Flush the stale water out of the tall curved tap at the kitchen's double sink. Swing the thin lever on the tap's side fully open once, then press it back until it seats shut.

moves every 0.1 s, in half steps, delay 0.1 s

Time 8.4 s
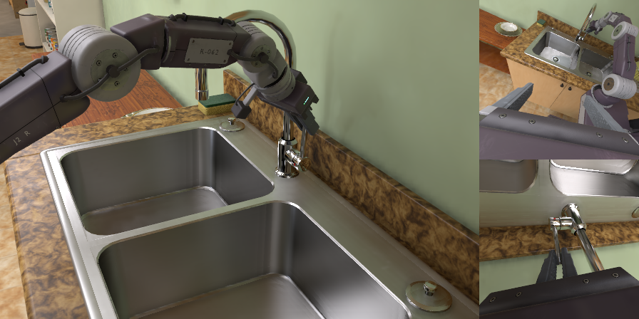C527 R537607494545574550431494572028e454552424 L324559426568565533553487416110e314513352

hold
R491488493
R480472482 L494498496
R471458468500500500534
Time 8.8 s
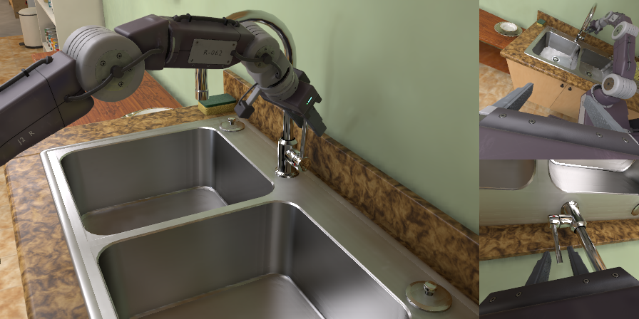C527 R537607494545574550431492572037e455552423 L325559427568566533553487416110e314513352

R463446454
R455442444
R451442439
R448448436 L497500499
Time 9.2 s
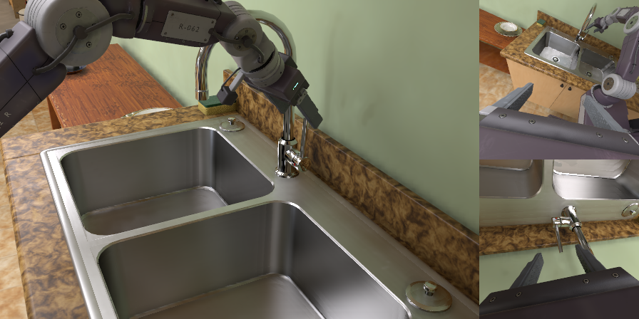C527 R529597485545573551431493572071e447538417 L325559427568566533553487416110e314513352

R448454432
R452462437
R461472448
R474484465
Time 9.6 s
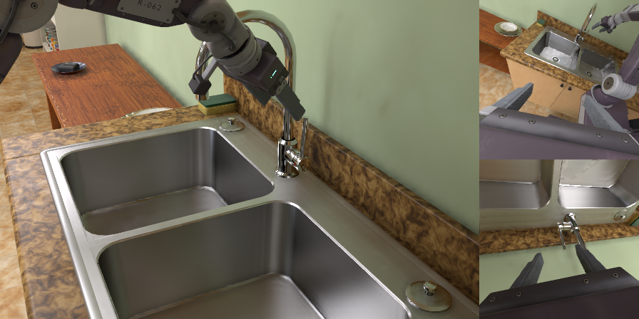C527 R520588472545573551431493572071e436525407 L325559427568566533553487416110e314513352

R487494483
hold
hold
hold
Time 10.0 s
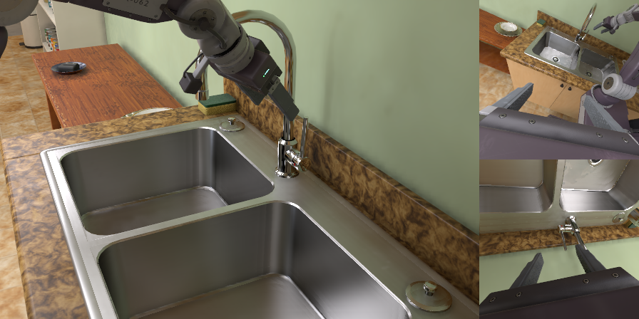C527 R517587469545574551431493572071e433522404 L325559427568566533553487416110e314513352

hold
hold
hold
hold
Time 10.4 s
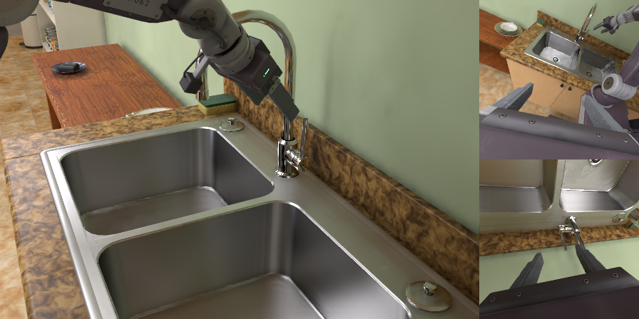C527 R517587469545574550431493572071e433522404 L325559427568566533553487416110e314513352

hold
hold
hold
hold
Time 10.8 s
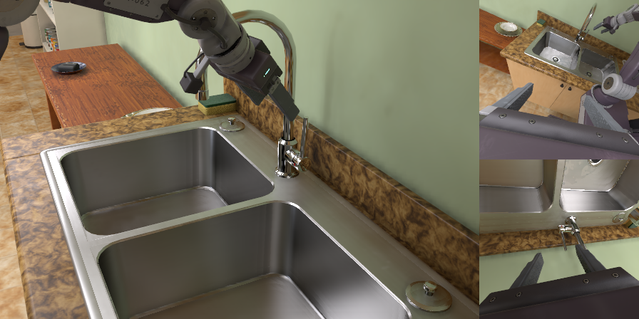C527 R518587469545574550431493572071e433522404 L325559427568566533553487416110e314513352

hold
hold
hold
hold
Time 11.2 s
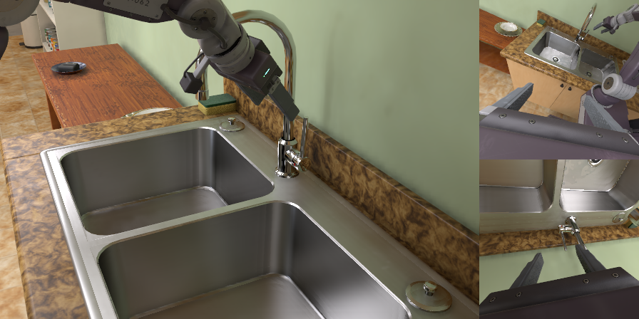C527 R517587469545574550431493572071e433522404 L325559427568566533553487416110e314513352

done
